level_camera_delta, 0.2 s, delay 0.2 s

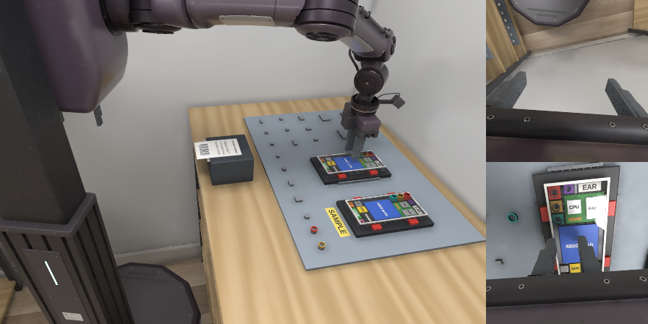R 310 531 774, 0 100 0, 20 0 -98, 29. L -481 537 916, 0 100 0, -100 0 9, 110. Base. Camera 588, 1 60 80, 100 -2 0

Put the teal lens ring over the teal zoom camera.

R513513567 L501501501500500500500 B500500500
